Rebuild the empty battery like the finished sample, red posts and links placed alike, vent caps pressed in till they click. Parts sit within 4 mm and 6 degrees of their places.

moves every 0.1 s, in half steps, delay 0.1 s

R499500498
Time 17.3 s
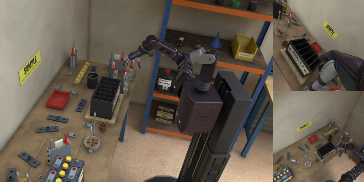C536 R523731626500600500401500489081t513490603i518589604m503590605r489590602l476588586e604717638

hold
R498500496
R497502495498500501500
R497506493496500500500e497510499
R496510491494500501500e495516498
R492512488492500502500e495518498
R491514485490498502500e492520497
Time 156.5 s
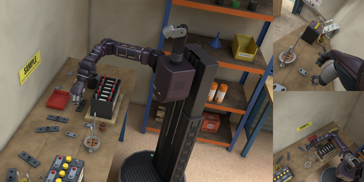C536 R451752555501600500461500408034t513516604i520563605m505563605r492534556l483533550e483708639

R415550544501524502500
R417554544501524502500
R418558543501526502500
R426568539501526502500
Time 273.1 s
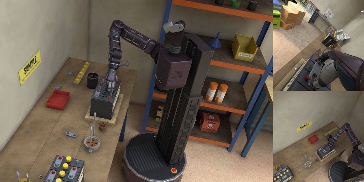C536 R496754598500600500486500401057t513505605i520573605m504576605r492535547l482535543e494698686

R504524498
R503526501t500531495i497485499m502482497r500501500
R502522499
R502518499
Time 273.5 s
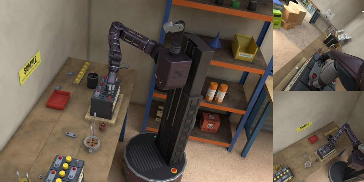C536 R496760598500600500487500401057t512505605i520573605m505576605r492536547l482535543e492701686

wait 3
Rt501524497i497488499m501486498
Rt500508500i499496500m501495500
Rt500499500i500501500m500501500
Rt500497500i500503500m500503500
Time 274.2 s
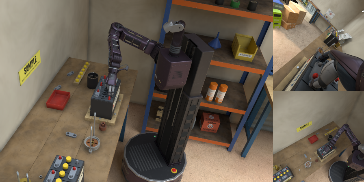C536 R496762598500600500487500401059t512504605i520573605m505576605r492536547l482535543e492702685

Rt500496500i500505500m500505500
Rt500492500i499510500m500509500r500499504l500499503
Rt501493500m500509500r500499503
Rt501496500i499505500m500504500r500498506l501498505
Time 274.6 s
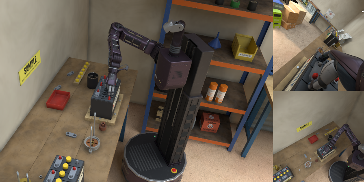C536 R496762598500600500487500401069t512499605i520579606m505581605r492536547l482535543e492702686

Rr500500503l500499502
R503496496i500499500r500500503
R503486496r500500502l500500501
R502474499
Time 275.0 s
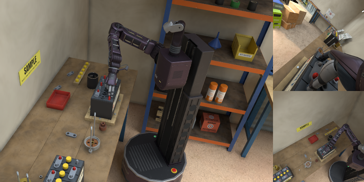C536 R496761598500600500487500401077t512495605i520584606m505584605r492535553l481533547e492701685

R502462499m500499500
R501454502500502500500t500504500i500495500m500494500r500499502l501500502e511472508
R492446511500512500500t500510500i500488500m500488500e516468519
R479444525500524500500t500510500m500488500e522468532
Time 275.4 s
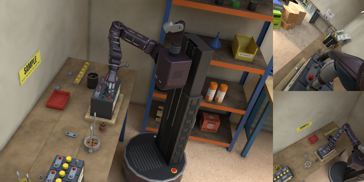C536 R496755598500600500486500401075t513496605i520583606m505583605r492534554l482533548e493698686

R461456549500534500500t500509499i500490500m500488500e524482551
R447474567500538500500t500509500i500496500m500495500e525496563
R437492578500540500500t500508500i500496500m500495500e525508568
R434502580500540500500t500504500i500496500m500496500
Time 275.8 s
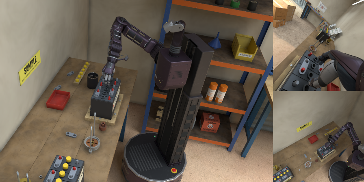C536 R489746606500600499467499406049t513508605i520570606m505569605r492534556l482533550e498694695

R435506577501542502500t500503500i500496500
R435510577503542501500t500502500i500498500
R435512579503542501500t501512498i500494499m500494498r500500498l500500499
R434516580502540499500t500504499i500497499m500497499r499500500l500499500
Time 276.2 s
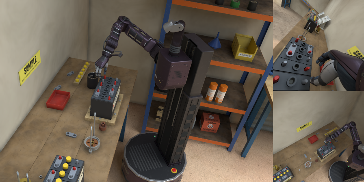C536 R476747622500600499442499418041t513513605i520566606m505566605r492534556l482533550e502698707

R435516579500540500500t500499500i501500500m500501500e522518538
R436518576501540502500i500503500m500503501r500500501l500500501
R435518577501542502500
R435520579503542501500t500498500i500501500
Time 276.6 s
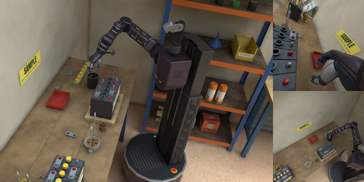C536 R463751638500600499422500437036t513515604i520564605m505564605r491533555l482533550e506702715

R435522579502542499500
R436522576501542502500
R436524576501542502500e504510509
R436526576501540502500e503506505
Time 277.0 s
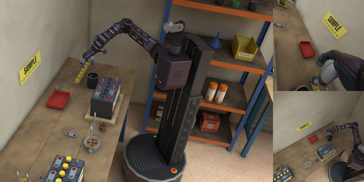C536 R449755653500600499408500461039t513514604i520565605m505565605r492533556l482533550e508706719

R436528576501540502500
R438530575501540502500
R438534575502542499500
R439536573502542499500
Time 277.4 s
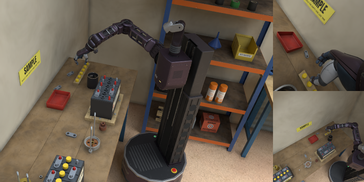C536 R437761668500600500401500488039t513514604i520565605m505565605r492533556l482533550e508708719

R440540570501542502500
R441544567501542502500
R443552567501542502500
R447560562501540502500
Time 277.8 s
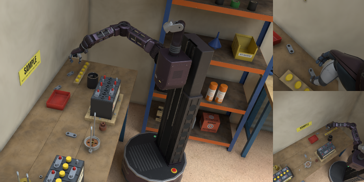C536 R425769683500600500401500516039t513514604i520565605m505565605r492533556l482533550e504711715

R456566552501538502500
R464572541501536502500
R476566524501532502500
R490556511501524502500
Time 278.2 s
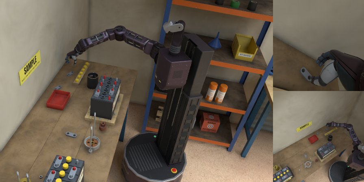C536 R415781694501600500409501541039t513514604i520565605m505565605r492533556l482533550e498718708

R498536501501514502500
R501520497
R501508497
hold
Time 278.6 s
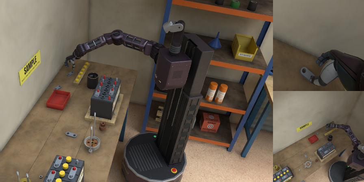C536 R414790696500600500414500552039t513514604i520565605m505565605r492533556l482533550e495723703

hold
hold
R504518498
R505536497500502500500
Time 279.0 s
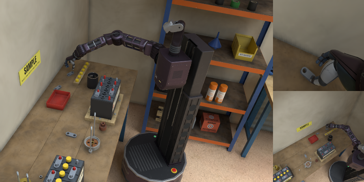C536 R414791696500600500414500551039t513514604i520565605m505565605r492533556l482533550e495723703

R505548497
R504546498
R504542498
R502534499500500500500
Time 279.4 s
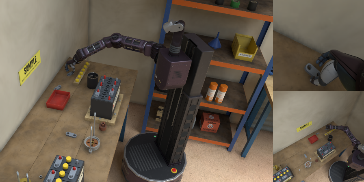C536 R414800696500600500415500552039t513514604i520565605m505565605r492533556l482533550e495728701

R502518499
hold
hold
Rt500506500i500494500m500495500
Rt500512500i500488500m500488500
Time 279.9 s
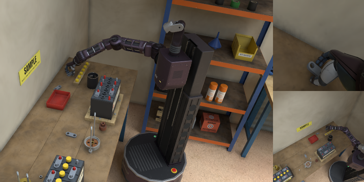C536 R414803696500600500415500552039t513514604i520565605m505565605r492533556l482533550e494730699

hold
Rt500512500i500489500m500489500
Rt501504498i499499499m500500499
Rt502516495i499496498m500496497r500500498l500500498
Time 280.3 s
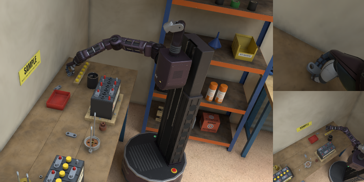C536 R414803696500600500415500552022t512520605i520555606m505555606r492533556l482533550e494730699

Rt503526490i498491496m499491495
Rt503527489i498489496m499489495r500500497
Rt503527490i498486496m499487495l501500498
R502492499m500486495r500500498
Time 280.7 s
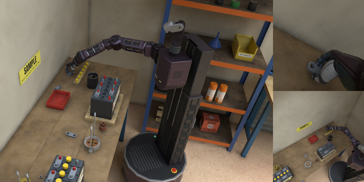C536 R414803696500600500415500552020t513523604i520555605m505555604r492533554l482533548e494731699

R502480499500498500500r500500498l501501498
R502456499500492500500r500500498l500500498
R505434496500482500500e512456530
R507410490500472500500i498486495m499487494r500500498l500500498
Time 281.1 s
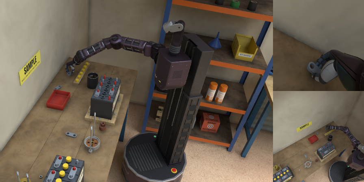C536 R414800696500600500414500550019t513523604i520555605m506555605r492533551l483534546e495729701

R509392482500464500500
R513384472500460500500
R518384458500458500500t502527489r500501498l500501499
R523390445500458500500
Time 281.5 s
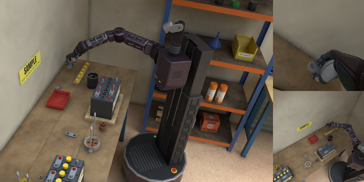C536 R415781693500600500405500531019t513523604i519555605m505555605r492533549l482534544e499718709

R525392435500458500500e517458517
R529400429500458500500e513460509
R530406426499458498500r499501499l500501499e507466501
R529414429499460498500e505470496
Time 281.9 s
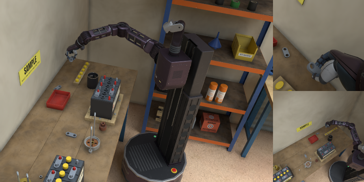C536 R420759680500600500400500499019t512523604i519555605m505555605r492534548l482534544e503709713

R526422437500466500500
R519450460500478500500
R509476482
hold
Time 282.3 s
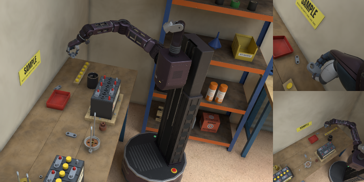C536 R424746670500600500402500480019t512523604i519555605m505555605r491535547l482535543e503705712

hold
hold
B500502499
B501506496
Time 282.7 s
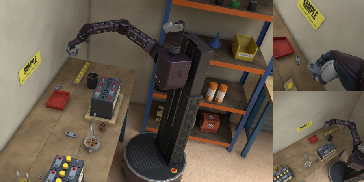C536 R424746670500600500402500479019t512523604i519555605m505555605r491535547l482535543e503705712

B501513490
B502521485
B503529480
B504535475
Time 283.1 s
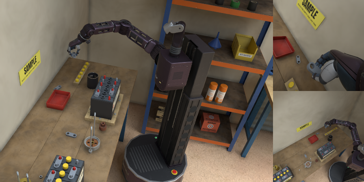C536 R426746670500600500402500482019t512523604i519555605m505555605r491535547l482535543e506705709

B505542470
B506548466
B506554462
B507558458
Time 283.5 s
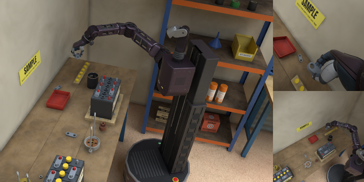C536 R433746667500600500400500490019t512523604i519555605m505555605r491535547l482535543e516705700

B508563455
B509567452
B509570450
B510574447
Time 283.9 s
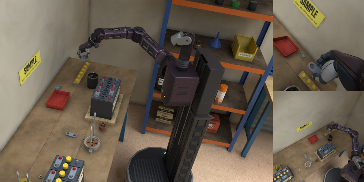C536 R444746662500600500400500503019t512523604i519555605m505555605r491535547l482535543e530705685

B511575447
B511576446
B511576445
B510576446
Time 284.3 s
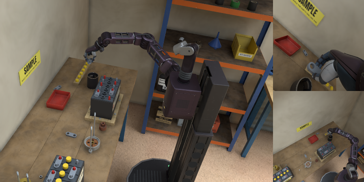C536 R455746654500600500402500518019t512523604i519555605m505555605r491535547l482535543e544705664

B510575446
B510573448
B510570449
B509567453
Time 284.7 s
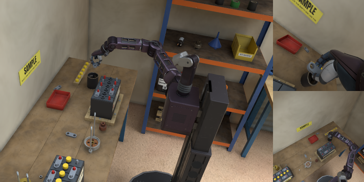C536 R466746645500600500406500533019t512523604i519555605m505555605r491535547l482535543e555705641

B508564454
B507559458
B507554462
B506548466
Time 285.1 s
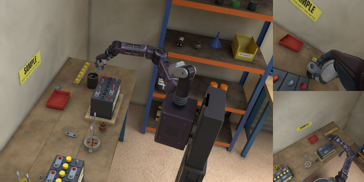C536 R474746636500600500411500545019t512523604i519555605m505555605r491535547l482535543e562705620

B505541470
B504535475
B503528480
B502522484
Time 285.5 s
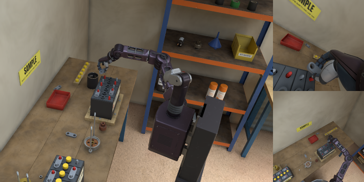C536 R478746630500600500415500552019t512523604i519555605m505555605r491535547l482535543e564705606

B501514490
hold
hold
Rt503526490i499487495m499486493r500501500
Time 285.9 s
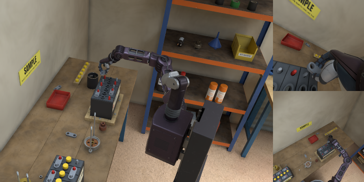C536 R479746627500600500417500555019t512523604i519555605m505555605r491535547l482535543e565705601

hold
hold
R499496494
hold
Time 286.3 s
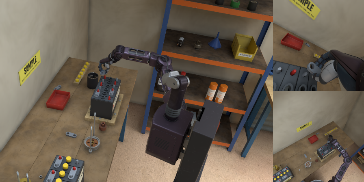C536 R479746627500600500417500555019t512523604i520554605m505554605r491536547l482535543e565705601

hold
R499500478500486500500
R497504460500472500500
R496506449500464500500
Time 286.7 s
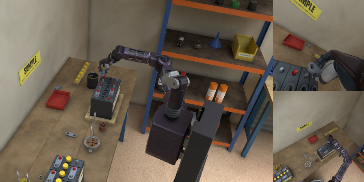C536 R479746625500600500414500551019t512523604i520554605m505554605r491536547l482535543e565705601

R496506449500464500500
R496508449500464500500
R495512452500466500500
R496514458498468501500
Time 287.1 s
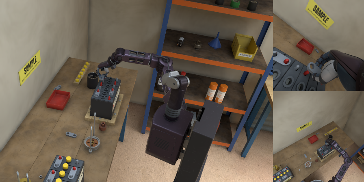C536 R478748616500600500404500528019t512523604i520554605m505554605r491536547l482535543e567707601

R496518464498470501500
R500516476500480500500
R501512488
R500506496
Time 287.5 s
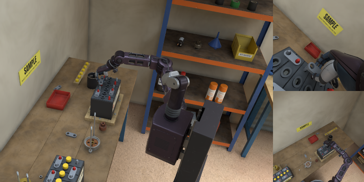C536 R478752610500600500401500512019t512523604i520554605m505554605r491536547l482535543e567709602

R501504497
hold
hold
hold
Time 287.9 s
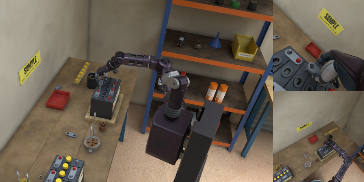C536 R478753610500600500401500512019t512523604i520554605m505554605r491536547l482535543e567710602

R498506496501504502500
R496516495501506502500
R497522495
R498522496e500502500
R501522497
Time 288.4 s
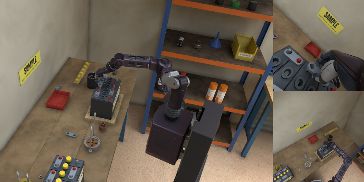C536 R477756610500600500401500514019t512523604i520554605m505554605r491536547l482535543e567711602

R501522497
R501522497
R501516497
R501508497
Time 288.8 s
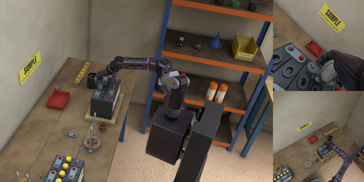C536 R477761610499600500401499514019t512523604i520554605m505554605r491536547l482535543e567712602

hold
R501500497
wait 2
Rt502514496i499493498m500493497
Rt500499500i500499500m500499500
R501498497t500498500i500502500m500502500
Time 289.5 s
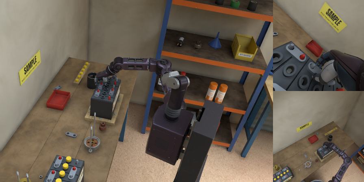C536 R477762610500600500401500514020t512522604i520555605m505555605r491536547l482535543e567712602

Rt500496500i500504500m500504500
Rt500495500i500506500m500506500r500500501l500500501
Rt501495500i500506500m500505500r500499504l501497503
Rt501497500i500503500r500499503l500499503
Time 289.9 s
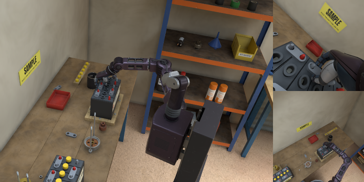C536 R477762610500600500401500514031t512517604i520560605m505561605r491535548l482535544e567712602

R501492497t501500500r500499505l501498505
R501480497r500500503
R501466497r500500503l500499503
R501456497
